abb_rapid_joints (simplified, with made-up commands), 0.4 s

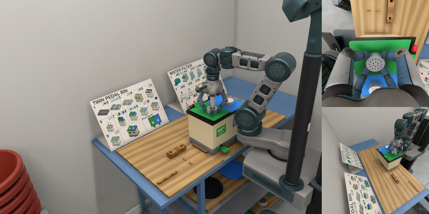R joints -25 10 -32 128 2 81 59, 397 119 249, 4 1 -100, 70 -71 2, 46, tips 0 -31 156, 32 0 157, 0 33 157, -33 0 156. Torso joints 574. Base. Camera -431 1003 926, 72 -50 -48, -61 -79 -10
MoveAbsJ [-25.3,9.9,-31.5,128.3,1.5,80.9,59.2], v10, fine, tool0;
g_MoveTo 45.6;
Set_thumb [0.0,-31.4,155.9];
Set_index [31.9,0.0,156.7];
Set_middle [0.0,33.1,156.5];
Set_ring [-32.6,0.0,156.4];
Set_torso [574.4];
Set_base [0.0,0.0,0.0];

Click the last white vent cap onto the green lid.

MoveAbsJ [-25.4,9.9,-31.8,129.3,1.8,79.8,59.1], v20, fine, tool0;
g_MoveTo 38.6;
Set_thumb [0.0,-32.5,155.9];
Set_index [32.9,0.0,156.7];
Set_middle [0.0,34.1,156.5];
Set_ring [-33.8,0.0,156.5];
